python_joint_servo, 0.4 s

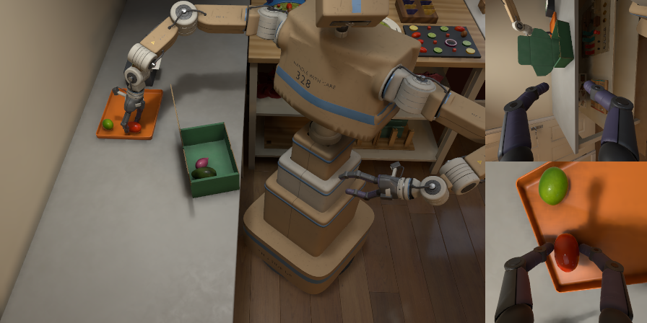R joints 105 48 -127 62 -57 9 -91, 509 -535 29, 24 -13 -96, -93 -33 -19, 40, tips 0 -28 146, 0 28 147. L joints 104 99 -109 125 -29 39 73, 325 272 190, 29 -88 -37, -28 29 -91, 57, tips 0 37 146, 0 -36 147. Torso joints 436. Base. Camera 1120 588 1219, -48 -44 -76, -67 74 0
right.servo_j([1.832, 0.843, -2.221, 1.082, -0.997, 0.156, -1.582])
right.gripper.move(0.040)
right.move_thumb(0.000, -0.028, 0.146)
right.move_index(0.000, 0.028, 0.147)
left.servo_j([1.819, 1.719, -1.901, 2.178, -0.501, 0.674, 1.276])
left.gripper.move(0.057)
left.move_thumb(0.000, 0.037, 0.146)
left.move_index(0.000, -0.036, 0.147)
torso.move(0.436)
base.move(0.000, 0.000, 0.000)

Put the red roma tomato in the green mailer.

right.gripper.move(0.020)
right.move_thumb(0.000, -0.021, 0.144)
right.move_index(0.000, 0.018, 0.144)
